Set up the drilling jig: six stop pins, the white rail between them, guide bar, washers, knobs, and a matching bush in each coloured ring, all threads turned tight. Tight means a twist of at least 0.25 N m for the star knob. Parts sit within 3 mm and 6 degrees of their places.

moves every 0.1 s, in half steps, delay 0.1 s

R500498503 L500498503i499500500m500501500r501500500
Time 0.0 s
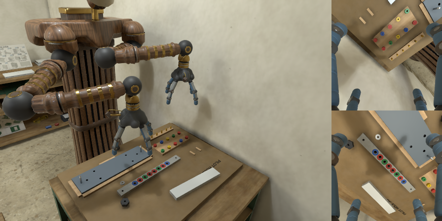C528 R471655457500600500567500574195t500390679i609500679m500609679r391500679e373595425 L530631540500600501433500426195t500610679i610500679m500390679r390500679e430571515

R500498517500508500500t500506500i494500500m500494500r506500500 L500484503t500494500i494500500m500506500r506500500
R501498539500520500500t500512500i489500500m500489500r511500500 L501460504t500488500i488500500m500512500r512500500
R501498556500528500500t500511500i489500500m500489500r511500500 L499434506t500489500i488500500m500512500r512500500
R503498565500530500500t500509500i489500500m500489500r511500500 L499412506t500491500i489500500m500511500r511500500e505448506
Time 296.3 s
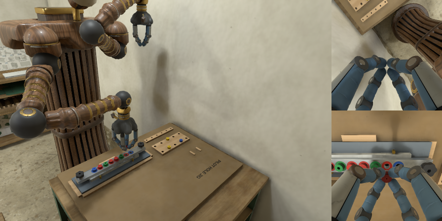C528 R455684486500600500600500499016t500482679i518500679m500518679r482500679e387603408 L467564586500600501444500417010t500514679i514500678m500485679r486500678e417541509

R500510503
R500516503
R500520503
R500522503
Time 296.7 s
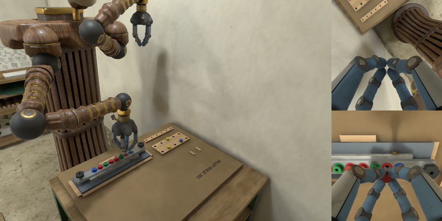C528 R455688486500600500600500499016t500482679i518500679m500518679r482500679e387605409 L467564586500600501444500417010t500514679i514500678m500485679r486500678e417541509

R500520503
R500516503
R500512503
R500516503
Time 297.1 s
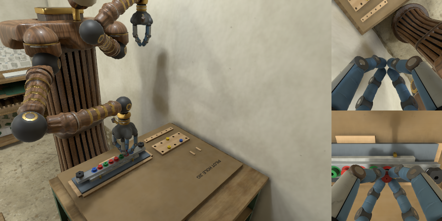C528 R455692486500600500600500498016t500482679i518500679m500518679r482500679e386608409 L467564586500600501444500417010t500514679i514500678m500485679r486500678e417541509

R500524503
hold
R497518500
hold
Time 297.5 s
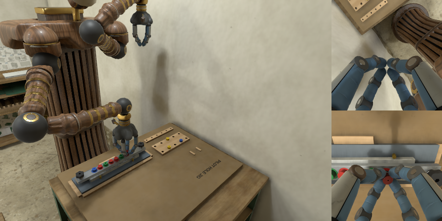C528 R455694486500600500600500499015t500484678i518501679m501519679r483501678e386609410 L467565587500600501444500417010t500514679i514500678m500485679r486500678e417541509

hold
R497506500t500510494i481499489m499481489r516499491
R497498500t500518489i471499481m499471481r526499483
R497494500t500522486i466499476m499466476r532499478
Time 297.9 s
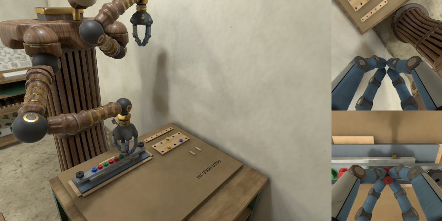C528 R455694486500600500600500498015t500484678i518501679m501519679r483501677e386609410 L467565586500600501444500417010t500514679i514500678m500485679r486500678e417541509

R498488501t500522485r532499477
R498476504i466501476e502482496
R499468506
R501464504
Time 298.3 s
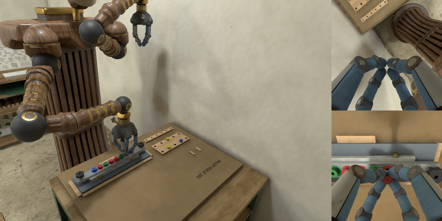C528 R455690486500600500600500498014t500484677i517500678m501517678r484501677e386607409 L467564586500600501444500417010t500514679i514500678m500485679r486500678e417541509

R500464503
R500476503
R500492503
hold
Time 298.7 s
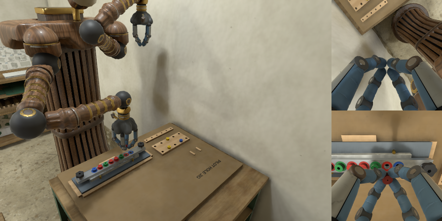C528 R455684486500600500600500498014t500484677i517500678m501517678r484501677e387604409 L467564586500600501444500417010t500514679i514500678m500485679r486500678e417541509

R500498503
Ri466502476m497468478r531497478
hold
R501498504
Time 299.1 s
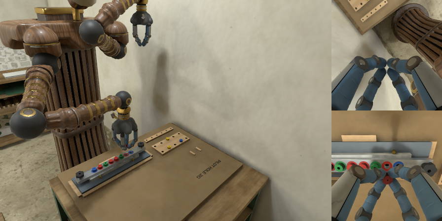C528 R455684486500600500600500498014t500484677i517500678m501518678r484501677e387604409 L467564586500600501444500417010t500514679i514500678m500485679r486500678e417541509

hold
hold
hold
R501500504500476500500t500518489i471503481m497473483r527497482
R499500506500458500500t500516490i475503484m497477486r523497485
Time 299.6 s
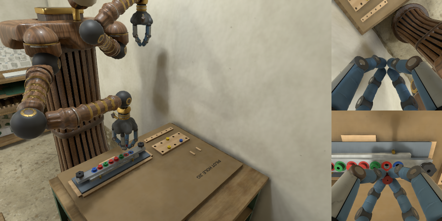C528 R455684486500600500600500498014t500484677i517500678m501518678r484500677e387604409 L467564586500600501444500417010t500514679i514500678m500485679r486500678e417541509

R500498503500470500500t500514492i478503487m498480488r520497488e503484498
Rt500512493i480502488m498482490r518497489
Rt500511493i481502489m498483490r517498490
Rt500511494i483502491m498484492r516498491
